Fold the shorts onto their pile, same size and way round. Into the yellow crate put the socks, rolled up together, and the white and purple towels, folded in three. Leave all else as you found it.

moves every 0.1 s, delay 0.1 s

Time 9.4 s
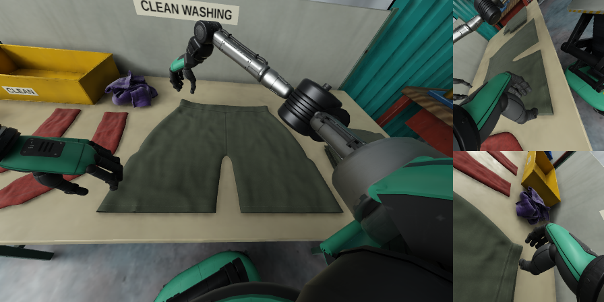C550 R470576389505598517404500526039t515520624i521574625m504574625r488575622l473577609e551542320 L441578286500600500405500469040t515480624i521426626m504425626r488425622l472423609e389559209 E474540

R494524505501492500500 L501521500500514500500
R495523504501493500500 L501520500500512501500e503504505
R495518502501495500500 L501516500500509501500
R497513501501496500500 L500511500500507500500
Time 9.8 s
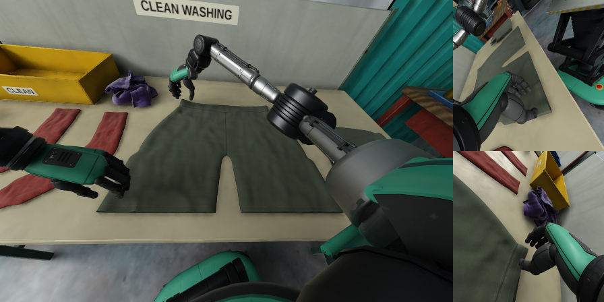C550 R467585391503598518401500516039t515520624i521574625m504574625r488575622l473577609e544545319 L441586286500600500401500489040t515480624i521426626m504425626r488425622l472423609e391562212 E474540

R499507501501498500500 L500506499
hold
hold
R500499499
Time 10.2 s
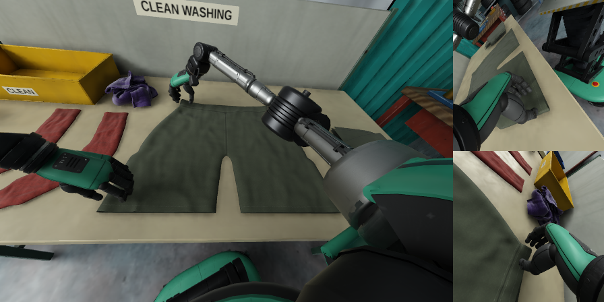C550 R466589392502598520401500512039t515520624i521574625m504574625r488575622l473577609e542546318 L441590286500600500400500495040t515480624i521426626m504425626r488425622l472423609e391562212 E474540

L500500500
R500500500
R500502500 L499503500
R500505500 L499505500
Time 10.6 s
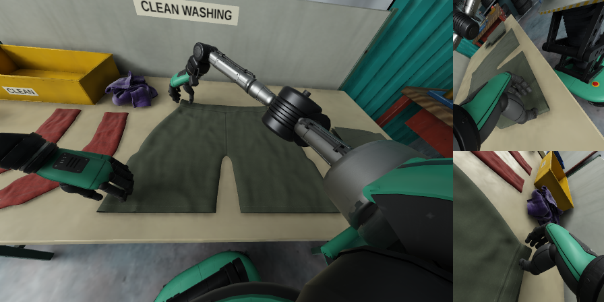C550 R466589392502598520401500512039t515520624i521574625m504574625r488575622l473577609e542546319 L441590286500600500400500495040t515480624i521426626m504425626r488425622l472423609e391562212 E474540

R500507501 L498507500
R500507501 L498506499
R500506501 L498506499
R500506500 L498506500
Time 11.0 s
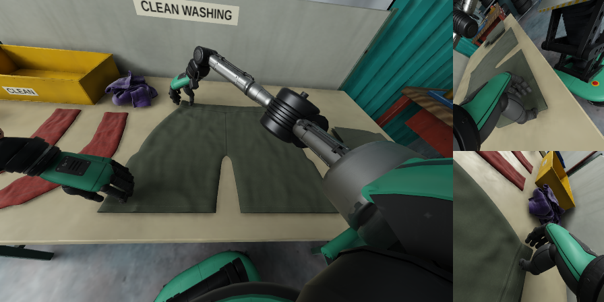C550 R466592392502598519401500512039t515520624i521574625m504574625r488575622l473577609e542547318 L440592285500600500400500495040t515480624i521426626m504425626r488425622l472423609e392563211 E474540

R500504500 L499504500
hold
hold
hold
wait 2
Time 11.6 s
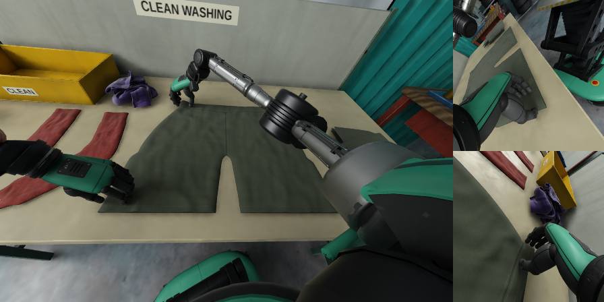C550 R466594393502598520401500512039t515520624i521574625m504574625r488575622l473577609e541547318 L440594285500600500400500495040t515480624i521426626m504425626r488425622l472423609e392563211 E474540

L501499500
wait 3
R500502500 L500502500
R500504500 L500504500
L500504500
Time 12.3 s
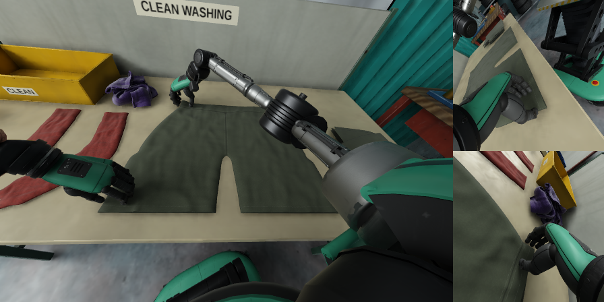C550 R466594393502598520401500512039t515520624i521574625m504574625r488575622l473577609e541547318 L440594286500600500400500495040t515480624i521426626m504425626r488425622l472423609e392563211 E474540

hold
hold
R501505500t500499501 L500502500
R501506500 L500504500
hold
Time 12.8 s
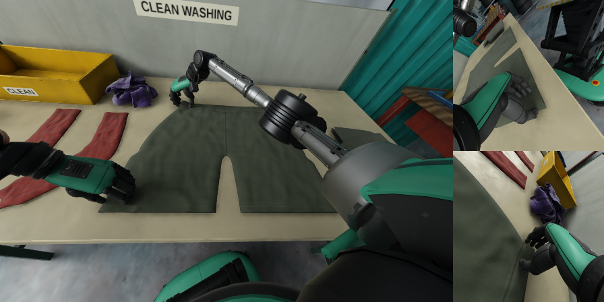C550 R466594393502598520401500512040t515519624i521574625m504574625r488575622l473577609e541548318 L440595286500600500400500495039t515480624i521426625m504426625r488425622l472423609e392564211 E474540

R501507501
hold
Rt501499500
R501506501
R501505501t502499500 L499503500500501496500m500499500
R501503501 L498503500500501493500
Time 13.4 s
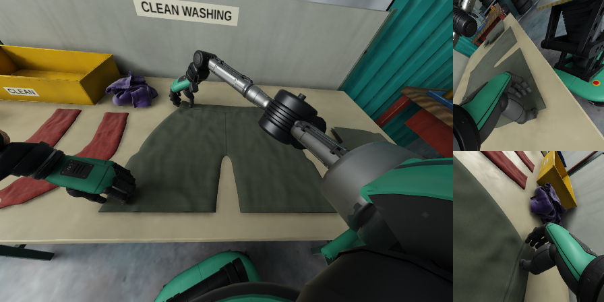C550 R466594393503598520401500512040t514520624i521574625m504574625r488575622l473577609e541548318 L440595286501600500400501495039t515480624i521426625m504426625r488425622l472423609e392564211 E474540

L498503500500500494500i501499500
hold
Lt499501501
Rt502498500
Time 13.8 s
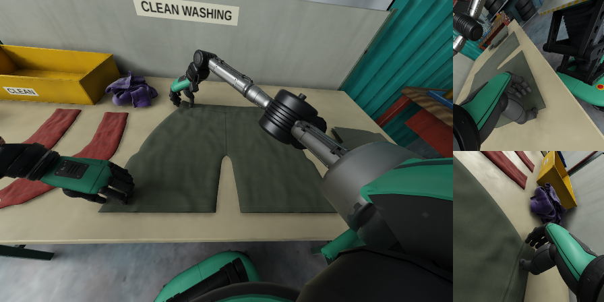C550 R466594393503598520401500512040t515520624i521575625m504574625r488575622l473577609e541548318 L440595286507600501400507495039t515480624i522426625m504425625r488425622l472423609e392564210 E474540

Rt501502500i500497500m500497500r500497500l500498500 Lt499499501i499503500m500502500r500503500l500502500
R501503501t501504500i500495500m500495500r500495500l500496500 L501504500t500496500i499505500m500505500r500505500l500505500
R502503501m500495500r500495500l500496500 L502504501r500505500
Rt500504500i500495500m500495500r500495500l500496500 L503504501t500495500i500505500m500505500r500505500l500505500
R502503500t500504500i500495500m500495500r500495500l500495500 L503504500i500505500m500505500r500505500l500505500
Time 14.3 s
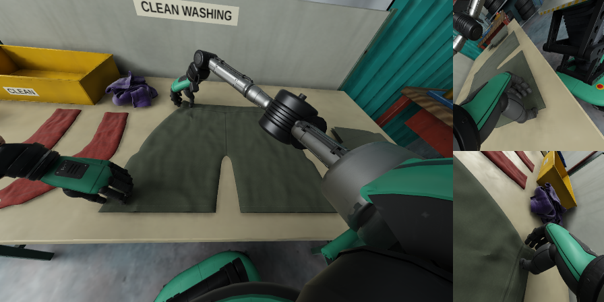C550 R467594393503598520401500512034t515522624i521571625m504570625r488571622l473574609e541548318 L440595286507600501400507495035t515479624i521430625m504429625r488429622l472427609e392564210 E474540

R502503500t500504500i500495500m500495500r500495500 L504504500i500505500m500505500r500505500l500505500
R503503500t500504500i500495500m500495500r500495500l500495500 Lt500495500i500505500m500505500r500505500l500505500
Rt500505500i500495500m500495500r500495500l500495500 L504504500t500494500i500505500m500505500r500505500l501506500
R502503501i500495500m500495500r500495500l500495500 L504504500t500494500i500505500m500505500r500505500l501506500
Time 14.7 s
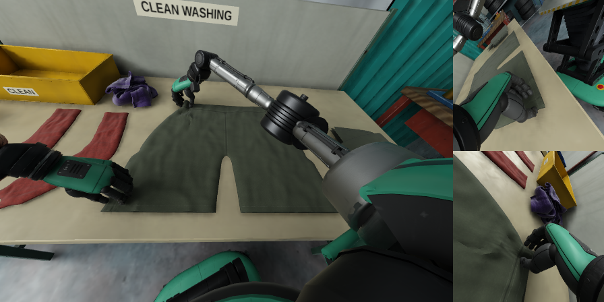C550 R467594393503598520401500512025t514525624i521565625m504564625r488565622l473569609e542548318 L441595286507600501400507495027t515477625i521435625m504435625r488435622l472433609e392565210 E474540

R502503500t501505500i500494500m500495500r500494500l500495500 L504504500t500493500i500505500m500505500r500505500l500506500
R502504500t501506500i500494500m500495500r500494500l500494500 L503504500t500492499i500505500m500505500r500505500l500505500
R502504500i500494500m500495500r500494500l500494500 L504504500t500492499i500506500m500505500r500505500l500505500
R502504501t501506500i500493500m500495500r500494500l500494500 L504503500t500492499i500506500m500505500r500505500l500506500
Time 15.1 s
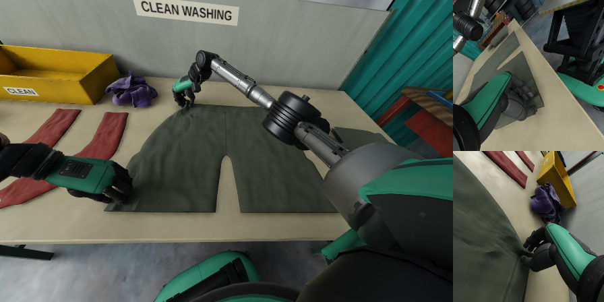C550 R468594393502598520401500512016t514528625i521559626m504558626r488558622l472562609e543548318 L442595286507600501400507495017t515473625i521441626m504441625r488441622l472440609e392565210 E474540

R503504501t501507500i500493500m500495500r500494500l500494500 L504503500i500506500m500505500r500505500l500506500
R503504500t501507500i500492499m500494500r500494500l500494500 L503503501t500494500i500507499m500505500r500505500l500506500
R503504500t500508500i500491498m500494500r500494500l500494500 L503503501t500494500i500507499m500505500r500506500l500506500
Rt500509499m500494499l500495500 L503503500t500493500m500505500r500506500
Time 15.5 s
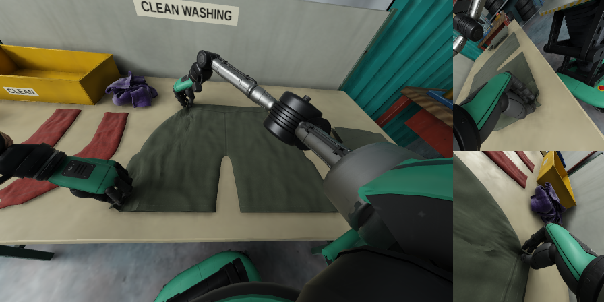C550 R469594392502598520401500512006t515532625i521554627m504552626r487551622l472554610e544549319 L443595286507600501400507495006t515468625i521448626m504447625r488447622l472447610e392565211 E474540

Rt501511497i499493498m500497498 L502503500t501491500m500505500
Rt503527490i498485494m501492496 Lt501490499
Rt505539481i497477489m501488493 Lt502487496i500504498m500503498
R501504501t506544477i497476488m501486493 Lt503472489i499512494m501507496
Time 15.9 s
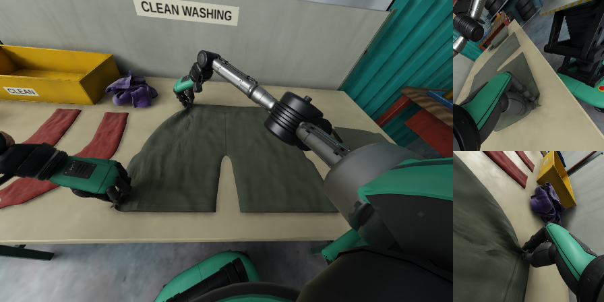C550 R469594392502598520401500512001t514534626i522550626m504551626r488547622l472549610e545549319 L443595286507600501400507495000t514466626i521452625m504452626r488453622l472451610e392565211 E474540

Rt506543477 Lt506459480i497520490m501511494
R501503500 L501501500t506456477i496519490m501511494
R501500500e503497502 L501497500t507464479i495515491
R502497500m500486492 L502492500t507467480i496517490
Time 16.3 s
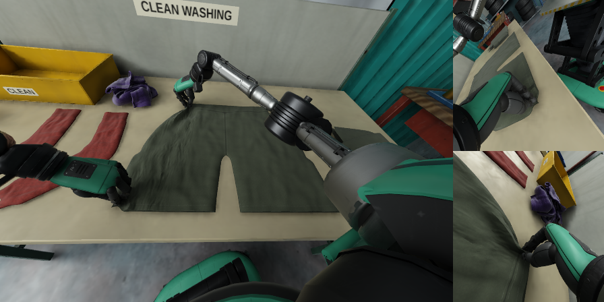C550 R469594392502598520401500512000t514535625i521550626m505551627r488547622l472549610e545549318 L444595286508600501400508495000t513455623i522456623m505453625r488453622l472451610e393565211 E474540

R503492501 L503486500m501512493
R503488500 L505481500t507469481
R503486500 L506480500
R503487500500499501500 L507480500
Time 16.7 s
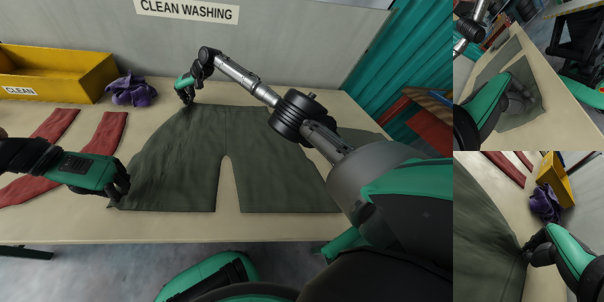C550 R470591392502598520401500513000t514536625i521550626m502550626r488547622l472549610e547547319 L445590286508600501400508495000t513453622i521455624m504452626r488453622l472451610e392564212 E474540

R504487500 L508479500500500501500t502506502i500494502m500497500r500496500l500496500
R505488500 L509479500
R506488500500500501500 L510480500t504493498i499502499m501501498
R506489500 L511481500t506475488i498514494m501507496
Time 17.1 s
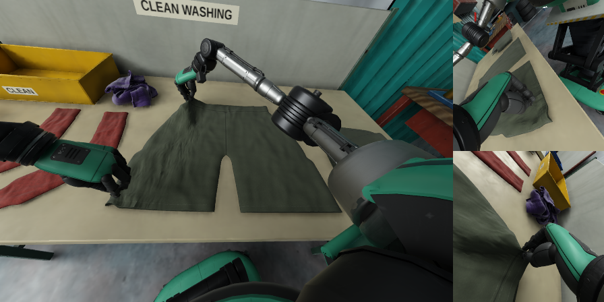C550 R472586392501598520401499512000t514536625i521550626m502550626r488547622l472549610e549545319 L448581286507600501400507495000t513456623i522451625m503450626r488451622l472449609e392563216 E474540

R506490500500499502500 L511481501500500501500t504481491i499510495m501506497
R506490500 L512481501t503494497i501504498m500503498
R507490499 L513481501t503503500i502500500m500501499
R507491499500500501500 L513482501500500501500i500499500
